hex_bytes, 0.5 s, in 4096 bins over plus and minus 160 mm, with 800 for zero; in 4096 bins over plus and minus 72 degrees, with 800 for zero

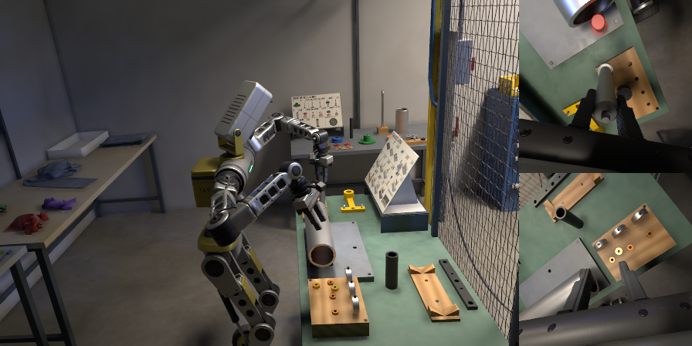R 140 678 1283, 41 91 -5, -43 14 -89, 40. L 225 773 1904, -1 100 1, -70 -1 72, 30. Base. Camera 1775, -3 35 94, 100 10 0

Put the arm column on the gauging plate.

800800800800800800A32AB431D7C580180161FD81800800800
